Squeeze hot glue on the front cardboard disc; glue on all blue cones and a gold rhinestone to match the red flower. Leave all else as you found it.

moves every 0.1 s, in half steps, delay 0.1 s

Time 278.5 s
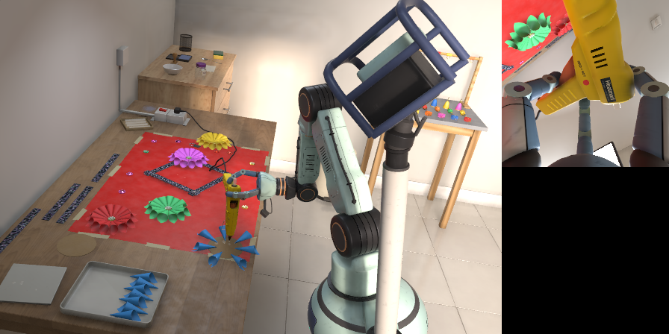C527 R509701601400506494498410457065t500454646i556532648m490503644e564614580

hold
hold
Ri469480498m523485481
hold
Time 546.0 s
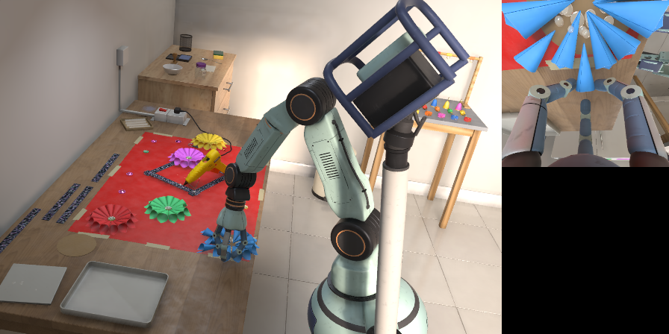C527 R511736555494597475573487433033t500477648i520512646m477514647e551601542

R500500500499500502500
R500500500
R500500500500500500500
hold
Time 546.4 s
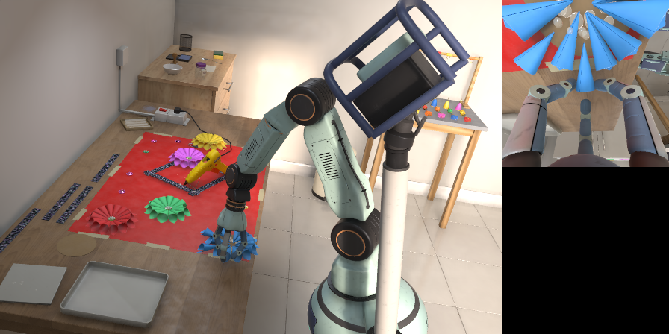C527 R511736555493597475573488433033t500477648i520512646m477514647e551601542

hold
R500508500
R500514500
R500516500
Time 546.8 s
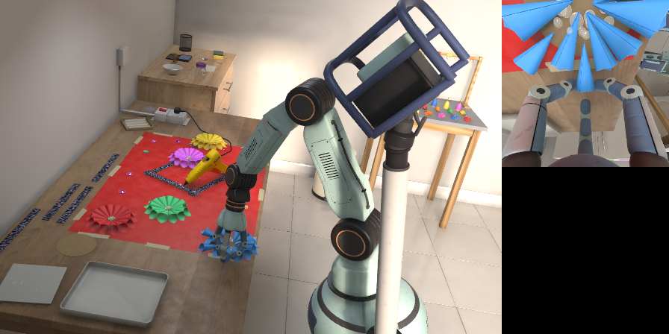C527 R511737555493597475573488433033t500477648i520512646m477514647e550602543

R500514500
hold
hold
R500500500
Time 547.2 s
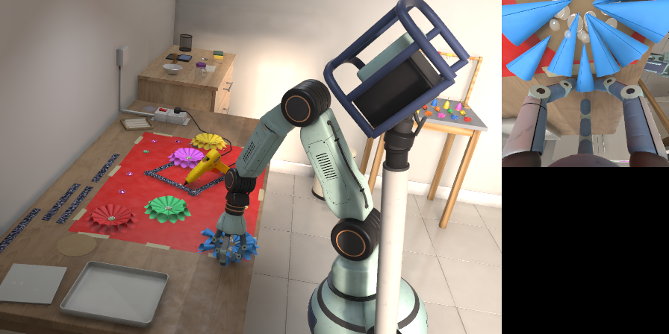C527 R511740555493597475573488433033t500477648i520512646m477514647e548603543

hold
Ri498498499
Rt500501500i499499500
Rt500499500i501501500m499501500
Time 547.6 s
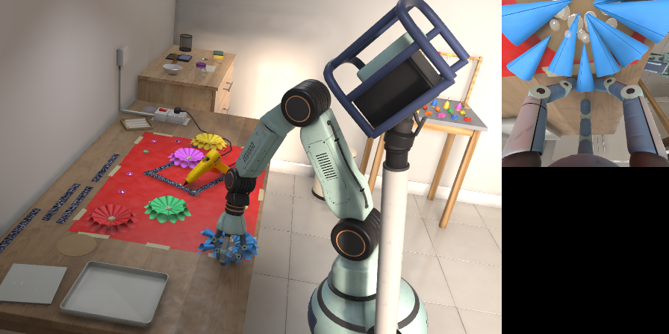C527 R511740555493597475573488433033t500477648i520512646m477514647e548603543

Rt500496500i503502500m497502500
R500498500t500496500i504502500
R500488500m501500500
R500476500t500497499i501500500m502499500
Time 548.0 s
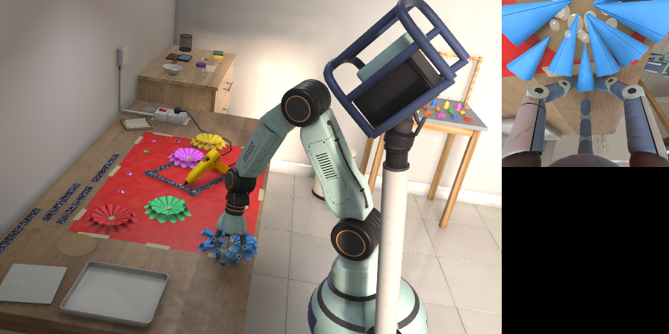C527 R511739555494597475573488433039t500473648i522514646m474515647e549602543

R500462500t500499499i500499500m502498500
R500454500t500500499i500499500
R500470500t500501499
R500490500
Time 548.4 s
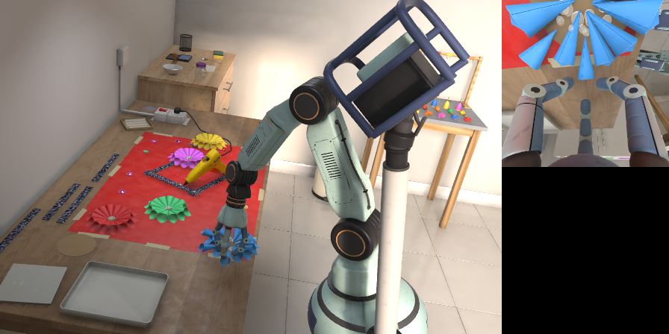C527 R511731555493597475573488433039t500472647i523514646m476514647e555599540

hold
hold
Rt500495500i504502500m499501500
Rt500491502i506503502
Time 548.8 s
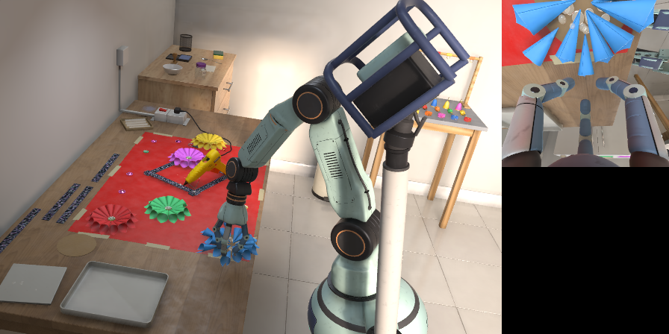C527 R511731555493597475573488433039t500472647i524514646m476514647e555599540

Rt500491502
Rt500491501i506503501
Rt500493500i506504501
Rt500494500i506504501
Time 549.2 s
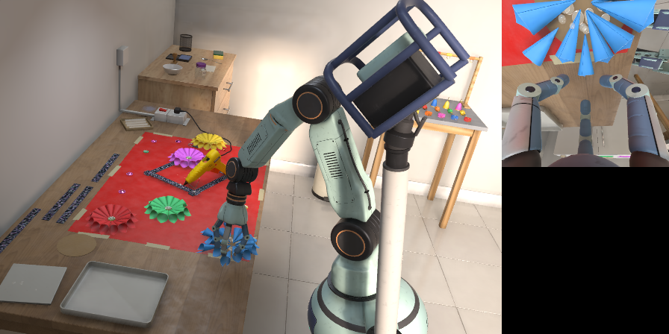C527 R511731555493597475573488433053t500461648i531518648m475514647e555599540

Rt500493500i506504501
Rt500493500i506503501
Rt500494500i506503501
Rt500494499i506503500
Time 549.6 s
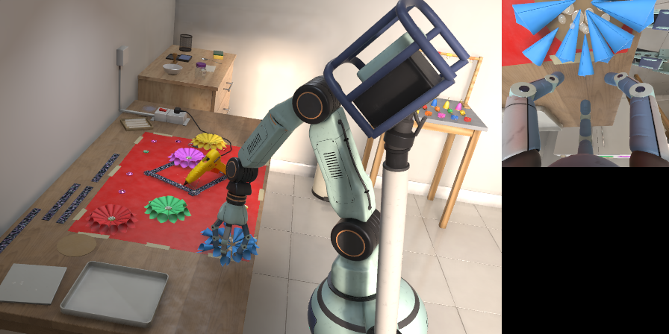C527 R511731555493597475573488433063t500453648i538522649m475514647e555599540

Rt500494499i506504500
Rt500494499i506504500
R500496500t500494499i506504500
R500474500i506503500
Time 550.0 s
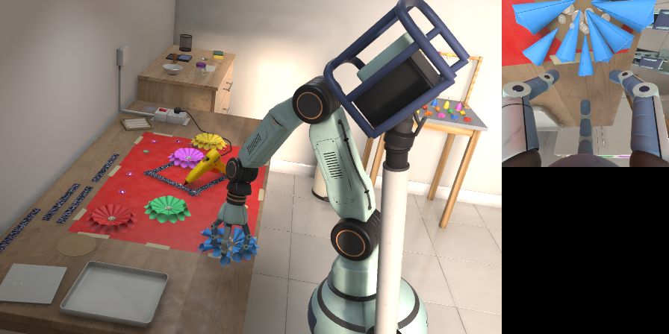C527 R511730555493597475573488433073t500446647i544526650m475514647e555598539

R502454505503494499500i506503500
R506464533514466501500i506503500
R508484561524432505500i506504499
R504494566527412507500i506504499
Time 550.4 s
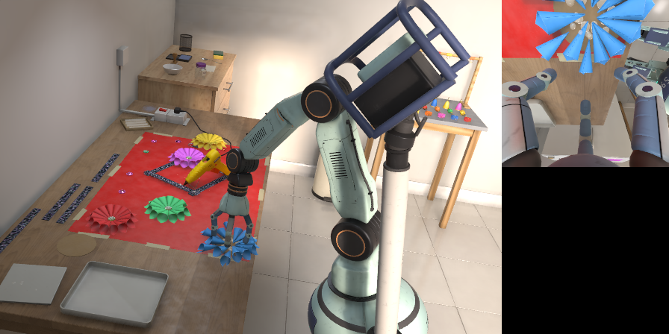C527 R512723562497599483589495454080t500444647i551529650m475514647e559596537

R500498558525404508500i506504499
R496496552525398508500i506503499
R492496548524398505500i506503499
R486494546522400504500i506503498
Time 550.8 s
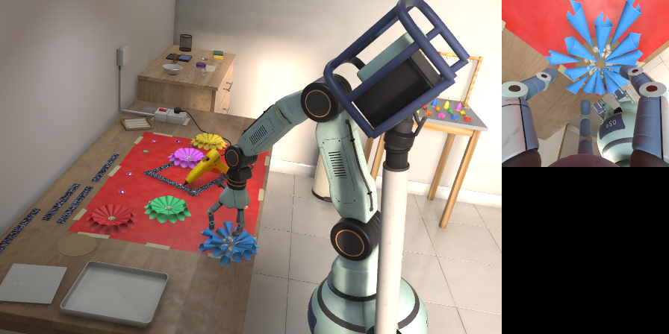C527 R512723575498600500596502527085t500444647i558533648m475514647e559596537

R482494546525398503500i506503498
R474490550529398503500i506504498
R463484554531400504500i505503499
R451474564536410506500
